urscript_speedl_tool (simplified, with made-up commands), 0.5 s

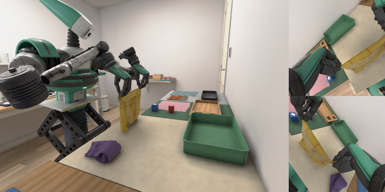R -109 143 683, -11 99 0, 99 11 -2, 0, tips 15 35 124, 21 49 125, 4 48 125, -13 47 122, -28 48 109. L -27 141 871, -11 99 5, -87 -12 47, 0, tips 14 -39 124, 22 -49 125, 5 -49 125, -12 -47 122, -27 -49 109. Base. Camera 352, -1 22 97, 100 4 0

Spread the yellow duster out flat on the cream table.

right: speedl(in_tool([-0.047, 0.128, 0.095, -0.04, 0.00, 0.00]), a=5)
right: rq_move(255)
right: set_thumb([0.000, 0.000, 0.000])
right: set_index([0.000, 0.000, 0.000])
right: set_middle([0.000, 0.000, 0.000])
right: set_ring([0.000, 0.000, 0.000])
right: set_little([0.000, 0.000, 0.000])
left: speedl(in_tool([-0.009, -0.135, 0.095, 0.03, 0.01, 0.00]), a=5)
left: rq_move(255)
left: set_thumb([0.000, 0.000, 0.000])
left: set_index([0.000, 0.000, 0.000])
left: set_middle([0.000, 0.000, 0.000])
left: set_ring([0.000, 0.000, 0.000])
left: set_little([0.000, 0.000, 0.000])
set_base([0.000, 0.000, 0.000])
